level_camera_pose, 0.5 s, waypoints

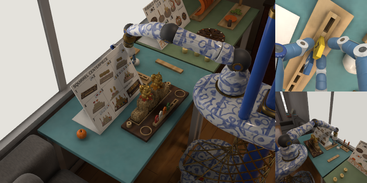R -80 1260 1534, -13 99 3, 57 6 82, 25, tips 0 -21 146, 18 10 147, -18 11 147. Base. Camera 1320, 0 70 72, 100 1 0
R480815634487599503557506582025t500500500i500500500m500500500 B500500500

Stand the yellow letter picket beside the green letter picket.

R480815634487599503557506582011t500507500i493496500m508496500
